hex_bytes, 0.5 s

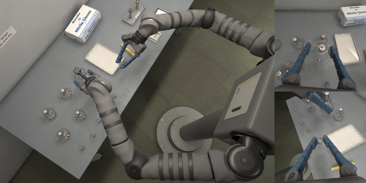R -43 902 433, -53 73 -43, -63 0 78, 23. L -233 920 355, -46 75 48, 72 0 69, 73. Camera 1036, 4 95 30, 100 -4 0

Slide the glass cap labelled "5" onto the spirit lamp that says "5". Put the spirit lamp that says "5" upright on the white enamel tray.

A7CBC268A8D4818727FF9941CE78E7517808B417DA
